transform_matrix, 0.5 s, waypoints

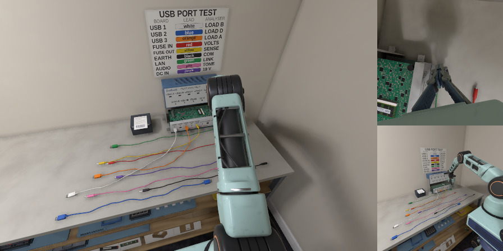R 682 -267 888, 14 -31 -94, -91 -41 0, 0. Base. Camera 1 115 1554, 72 -18 -67, -24 -97 0
matrix: 0.381 -0.914 0.141 0.682 -0.858 -0.406 -0.314 -0.267 0.344 -0.002 -0.939 0.888; gripper: 0.000
base: 0.000 0.000 0.000

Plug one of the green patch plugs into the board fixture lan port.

matrix: 0.380 -0.914 0.142 0.683 -0.858 -0.406 -0.315 -0.268 0.345 -0.002 -0.939 0.868
